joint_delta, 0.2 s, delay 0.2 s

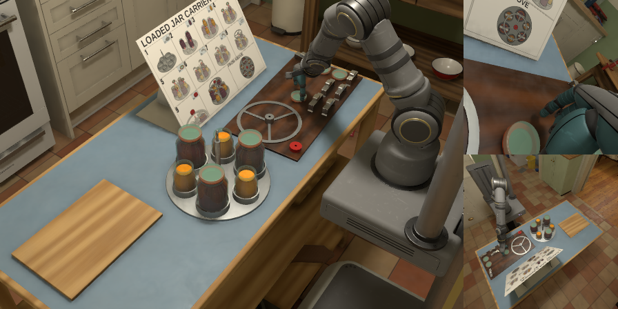R joints -15 32 -40 123 -38 -3 70, 453 -190 843, 0 0 -100, 70 -71 0, 45, tips 12 0 105, 12 78 105, 5 36 62. Torso joints 536. Base. Camera -148 986 1816, 42 -59 -69, -81 -59 0

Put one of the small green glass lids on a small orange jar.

R478552479503528457507489t501506500i501494500m500500500
